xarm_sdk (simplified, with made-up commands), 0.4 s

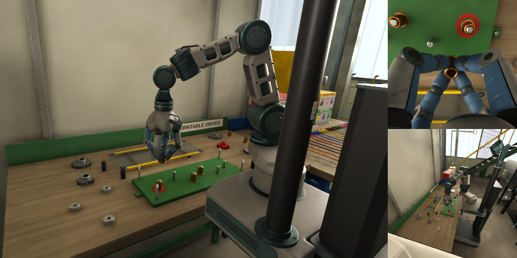R 371 211 114, 2 1 -100, 71 71 2, 14, tips 0 -18 155, 17 0 155, 0 15 155, -17 0 155. Base. Camera -292 566 443, 77 -56 -30, -57 -82 6
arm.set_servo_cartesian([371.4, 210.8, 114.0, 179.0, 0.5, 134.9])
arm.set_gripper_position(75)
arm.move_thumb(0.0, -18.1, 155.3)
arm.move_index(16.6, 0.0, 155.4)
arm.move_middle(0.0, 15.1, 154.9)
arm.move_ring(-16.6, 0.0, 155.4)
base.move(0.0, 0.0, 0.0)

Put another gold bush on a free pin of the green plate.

arm.set_servo_cartesian([355.4, 169.9, 114.7, 179.5, 0.6, 134.9])
arm.set_gripper_position(0)
arm.move_thumb(0.0, -10.6, 151.6)
arm.move_index(3.7, 0.0, 148.4)
arm.move_middle(0.0, 3.1, 148.0)
arm.move_ring(-3.5, 0.0, 148.5)
base.move(0.3, 0.0, 0.0)
